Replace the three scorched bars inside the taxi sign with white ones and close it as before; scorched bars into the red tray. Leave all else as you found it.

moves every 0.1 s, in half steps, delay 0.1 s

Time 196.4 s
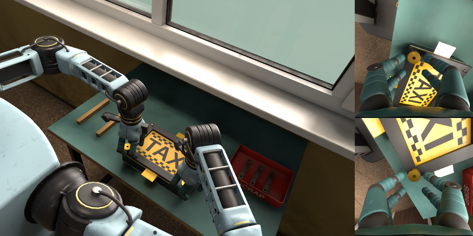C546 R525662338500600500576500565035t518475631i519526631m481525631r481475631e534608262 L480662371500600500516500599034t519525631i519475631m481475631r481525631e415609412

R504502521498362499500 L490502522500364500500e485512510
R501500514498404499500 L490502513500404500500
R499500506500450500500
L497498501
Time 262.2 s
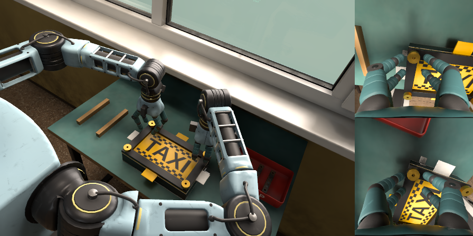C546 R535662370500600500488500401035t518474631i519526631m481525631r481475631e540617294 L492662395500600500594500467036t518526631i519474631m481475631r481525631e417605411

R507498479500356500500e501490482 L520498502501356498500
R511498481500356500500e501488482 L518500508501356498500
R513498485500356500500 L516500512500354500500
R518498489500354500500 L512500519500354500500
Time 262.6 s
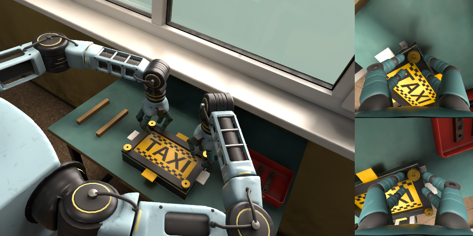C546 R537662366500600500569500428035t518474631i519526631m481525631r481475631e540615290 L496662396500600500586500552036t518526631i519474631m481475631r481525631e420604408

R520498493500354500500 L510498519500354500500
R520498497500354500500 L503498523501356498500
R520498502500356500500 L497498521501356498500
R518498508500356500500 L493500521500356500500
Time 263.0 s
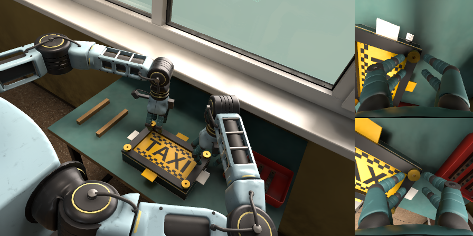C546 R540662365500600500600500508035t518474631i519526631m481525631r481475631e540615288 L498662399500600500514500599036t518526631i519474631m481475631r481525631e422604407

R516500512500354500500 L488502521500354500500
R513502517500354500500 L485502519500354500500
R509502517501362498500 L482502515501364498500
R504500514501404498500 L485500510501404498500
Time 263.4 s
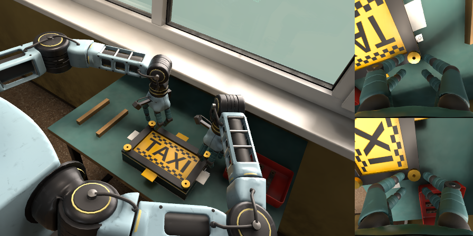C546 R544662367499600500557500582035t518474631i519526631m481525631r481475631e540615291 L497663403500600500432500574036t518526631i519474631m481475631r481525631e420604408

hold
R499500502500484500500
R498500499
hold
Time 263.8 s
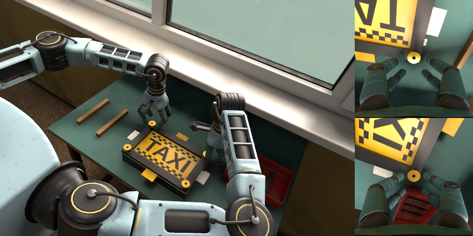C546 R545662369500600500519500598035t518474631i519526631m481525631r481475631e540615292 L496663404500600501408500539036t518526631i519474631m481475631r481525631e419603409

L497498498498500499500
hold
hold
R497498498500502500500t500505500i500494500m500495500r500505500 L498500499500502500500t500494500i500505500m500505500r500495500
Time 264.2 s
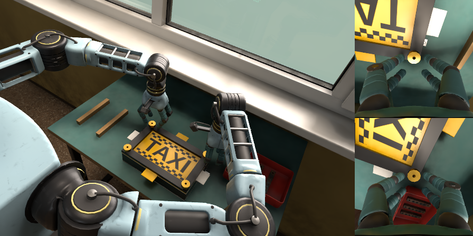C546 R545663369500600500518500598035t518474631i519526631m481525631r481475631e540615292 L495663404501600500408500539036t518526631i519474631m481475631r481525631e419604410

R497498498498506499500 L498500499500506500500
R497498498498512499500t500504500i500494500m500495500r500505500 L498500499500510500500t500494500i500505500m500505500r500495500
R498498496500522500500t500504500i500496500m500496500r500504500 L501498498500522500500t500498500m500502500r500498500
R494498490501560498500t500509497i500485495m500485495r500515495e500496491 L506498494500560500500t500490496i500514495m500514495r500486495
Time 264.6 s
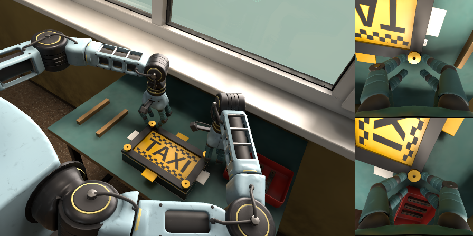C546 R544662368500600500521500598025t518479631i519521631m481521631r481479631e540615292 L496663404500600500409500542026t518520631i519479631m481479631r481521631e419604409

R490498485501602498500t500520491i500468483m500469484r500531484e501494487 L510498487500602500500t500481492i500528487m500528487r500472487
R485498482500632500500t500526486i500460474m500463476r500536476 L511498481500632500500t500479491i500530485m500529485r500471485
R480496482500642500500t500521490i500466480m500479487r500520487 L507498479500642500500i500529486m500519490r500482490
R477496487500646500500t500517493i500471485m500486492r500514492 L504498477500644500500t500483494i500525489m500512495r500489495
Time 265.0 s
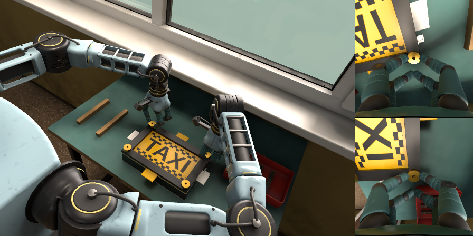C546 R543663366500600500566500575018t518483630i519517631m481505626r481495625e540614290 L497663403500600500441500581019t519517630i519482630m481495626r481505626e421604408

R475496491500646500500t501515494i500474487m500489494r500511494 L499496477500646500500t500485495i500522491m500508497r500492497
R474496497500646500500t501513495i500475488m500490495r500509495 L493496475501646498500t500488496i500519493m500506498r500495498
R474496501500646500500t500512495i500477489m500492496r500508496 L488498477501646498500t500491497i500515495m500502499r500498499
R475496507500646500500t500512496i500478491m500493497r500507497 L484498479500644500500t500493498i500511497m500498501r500501501
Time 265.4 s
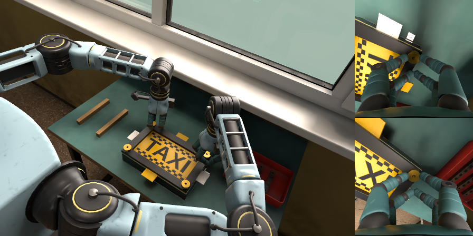C546 R540663365500600500600500496019t519482630i519518631m481505626r481494626e540615289 L498663399500600500525500597019t519517631i519482631m481494627r481506627e422604407

R477496512501646498500t500512496i500479491 L479498484500644500500t500495499i500508498m500496502r500504502
R480496514501646498500e501498519 L477498487500644500500t500496499i500506498m500495502r500505502
R485496519501646498500t500512496i500480491m500493497r500507497 L474498492500646500500t500497499i500505498m500494502r500506502
R490496522500646500500t500511496i500481492m500494497r500506497 L474498497500646500500t500497499i500504498m500495501r500505501
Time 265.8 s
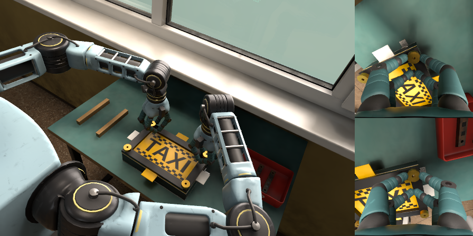C546 R536663367500600500560500420019t519482630i519517631m481506626r481494626e540616291 L496663395500600500591500542021t519518631i519481631m481491629r481509628e420605409

R494496522500644500500i500482492m500495497r500505497 L474498501500646500500t500498499i500503499m500496501r500504501
R499496522500644500500t500510497i500483493m500496498r500504498 L475498507500644500500t500497499i500504499
R504498521501646498500 L477498512500644500500t500494498i500509497m500503499r500497499
R508498518501646498500 L481498517500646500500t500491497i500514495m500509497r500491497
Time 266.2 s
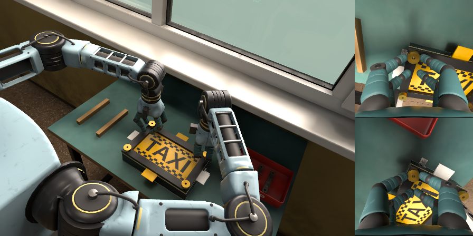C546 R535663370500600500477500403019t519482630i519517631m481506626r481494626e540617295 L492663395500600500590500456022t519518631i519480631m481486630r481514630e416605411

R512496516501646498500 L485498519500646500500t500489496i500518494m500512495r500488495
R516496512500646500500 L490498522500646500500i500516495m500508497r500492497
R519496506500646500500 L494498522500646500500t500491497i500513496m500502499r500498499
R520498502498646499500i500484493m500497498r500503498 L499498522500646500500t500493498i500510497m500498501r500502501
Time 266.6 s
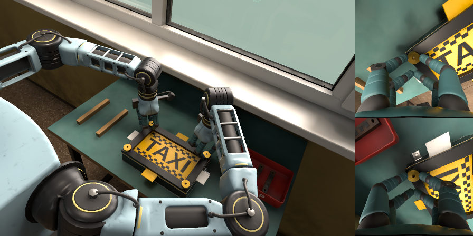C546 R538663374500600500410500457019t518481630i519517631m481506626r481494626e539618297 L489663399500600500523500403020t519518631i519481631m481494627r481507627e414605413

R520498497498646499500 L504498521500644500500t500495499i500508498m500496502r500504502
R518498492499646497500i500484494r500503499 L510498519500644500500t500496499i500506498m500495502r500505502
R517496487501646498500i500484493 L513498517500646500500i500505499m500495502r500505502
R516496484501646498500t500510496i500483493m500496498r500504498e502496485 L515498513501646498500t499497499i500504499m500495501r500505501
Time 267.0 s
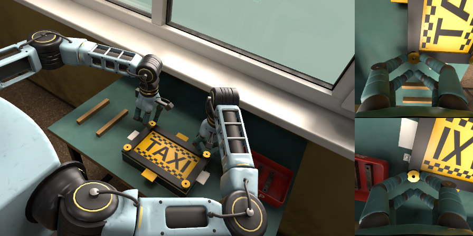C546 R542663373500600500409500542020t518481630i519518631m481506626r481493626e539619298 L490663402500600500440500420021t519519631i519481631m481490629r481510628e414606413

R512498484500638500500 L516500512501638498500i500503499m500496501r500504501
R507498488500598500500 L512500507501596498500
R502500492 L506500501500550500500t500494498i500508497m500503499r500497499
R499500497500516500500t501512496i500479491m500493497r500507497 Lt500491497i500513496m500508497r500492497
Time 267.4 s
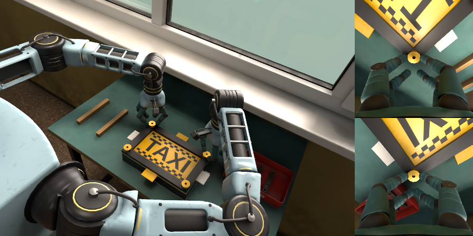C546 R544662371500600500468500595020t518482630i519518631m481506626r481494626e539619295 L493663405500600500401500488022t518519631i519481631m481486630r481515630e416606411

R498500499t501514495i500477490m500490496r500509496 Lt500489497i500515495m500511496r500489496
Ri500476489m500490495r500510495
Rt501511496i500482492m500493496r500507496 Lt500493498i500511496m500503499r500497499
R498500499t500504499i500494498m500498499r500502499 Lt500498499i500504499m500498500r500502500
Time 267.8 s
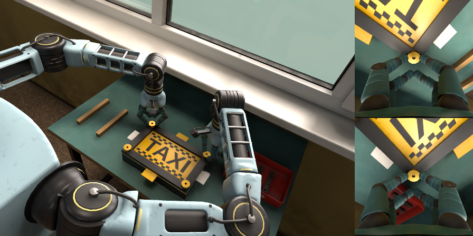C546 R544662371500600500474500597020t518482630i519518631m481506626r481494626e539619295 L493663405500600500400500495020t519518631i519481631m481493627r481507627e417606411

Rt500499500i500501500m500502500r500499500 Lt500501500i500499500m500496501r500504501
Rt500497500i500503500m500503500r500497500 Lt500503500i500497500m500494501r500506501
Rt500495500i500504500m500505500r500495500 Lt500505500i500495500m500493501r500507501
Rt500481501i500517500m500522504r500478504 Lt500517500i500483500m500479503r500521503
Rt501485501m500524504r500476504 Li500485500m500478503r500522503
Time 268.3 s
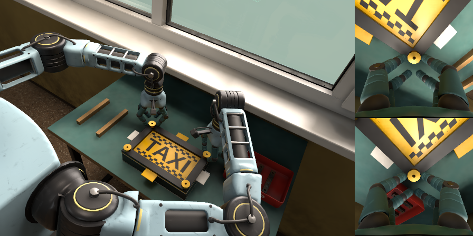C546 R544663371500600500474500597029t518477630i519522631m481510627r481490627e539619295 L493663405500600500400500495029t519523631i519477631m481486629r481514628e417606411

Rt501491500i500511500m500521503r500479503 Lt500510500m500482502r500518502
Rt501498500 Lm500490501
Rm500506501r500494501 Lm500495500r500505500
R498494499 L498494499
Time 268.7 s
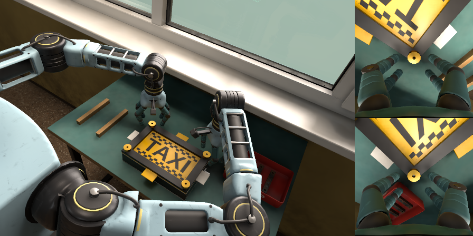C546 R544662371500600500474500597055t519464631i519535631m481533631r481467630e539619295 L493663405500600500400500495055t519536631i519464631m481466631r481534631e417606411

R498474499m500502500r500498500 L496476500
R502450497r500499500 L492450502m500499500
R513424489m500501500r500499500 L481424510
R525408480 L469408519
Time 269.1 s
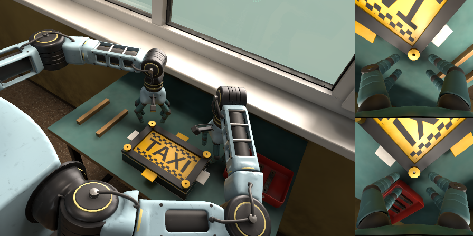C546 R545657370500600500474500597055t519464631i519536631m481535631r481465631e540618295 L493658405500600500400500495056t519536631i519464631m481465631r481535631e416604411

R535400474 L459402523
R536404472e504454500 L456404525
R532420477e504452498 L462420522
R523440481e503458495 L471440515
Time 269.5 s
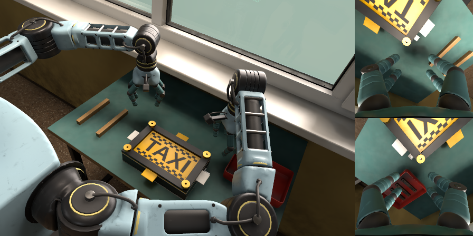C546 R551641366500600500474499597055t519464631i519536631m481536631r481464631e540612294 L487641409501600500400501495056t519536631i519464631m481464631r481535631e411597414

R511466488e503476499 L483466509
Re501490503 L491484504
hold
hold
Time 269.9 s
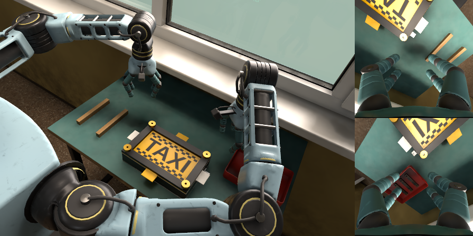C546 R554635364500600500474500597055t519464631i519536631m481536631r481464631e541606293 L484635411500600500400500495056t519536631i519464631m481464631r481535631e408594415

hold
hold
R498498499
hold
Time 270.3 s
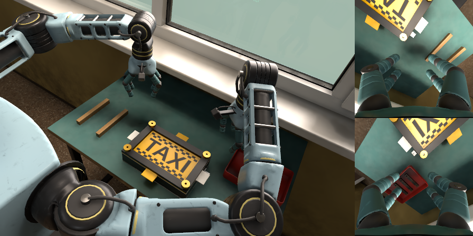C546 R554635364500600500474500597055t519464631i519536631m481536631r481464631e541606293 L484635411500600500400500495056t519536631i519464631m481464631r481535631e408593415

hold
hold
hold
hold
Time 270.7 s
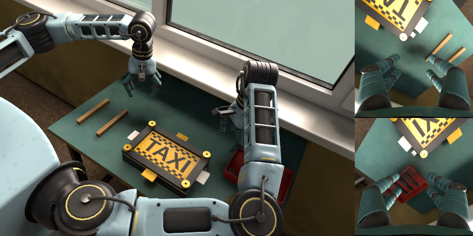C546 R554635364500600500474500597055t519464631i519536631m481536631r481464631e541606293 L484635411500600500400500495056t519536631i519464631m481464631r481535631e408593415

done
